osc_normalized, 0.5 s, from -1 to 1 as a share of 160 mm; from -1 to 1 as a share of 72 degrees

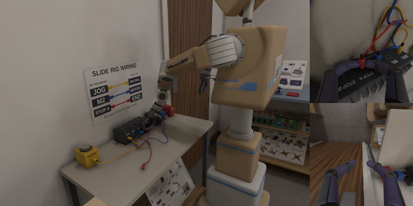R 359 -311 162, 20 0 -98, 0 100 0, 26, tips 0 -21 146, 0 21 146. L 490 186 33, 31 39 -87, -1 91 41, 8, tips 0 14 130, 0 -10 130. Base. Camera -212 934 550, 60 -73 -32, -78 -62 -6

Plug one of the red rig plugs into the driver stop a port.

[-0.002, -0.001, 0.000, 0.000, 0.000, 0.000, 0.59, 0.000, 0.000, 0.000, 0.000, 0.000, 0.000, 0.068, 0.001, 0.003, 0.000, 0.000, 0.000, 1.00, 0.000, -0.039, -0.022, 0.000, 0.051, -0.043, 0.000, 0.000, 0.000]
